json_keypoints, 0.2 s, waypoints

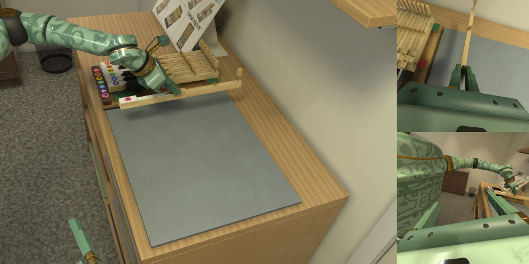R 396 -62 240, -41 91 -7, 83 41 38, 110. L 653 485 142, 68 18 -71, 26 -97 0, 11. Base. Camera 548 -386 814, 16 71 -69, 99 -12 10
{"right": {"points": [445.3, -170.7, 248.9, 342.0, -88.0, 215.6, 449.9, -35.3, 265.3]}, "left": {"points": [572.3, 463.7, 228.0, 657.5, 470.2, 142.3, 649.5, 500.3, 142.3]}, "base": [0.0, 0.0, 0.000]}

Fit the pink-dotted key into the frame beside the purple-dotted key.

{"right": {"points": [444.9, -170.9, 249.3, 341.7, -88.3, 215.8, 449.5, -35.5, 265.6]}, "left": {"points": [557.0, 515.4, 227.2, 641.6, 528.1, 142.5, 636.2, 547.5, 142.5]}, "base": [0.0, -0.1, 0.000]}
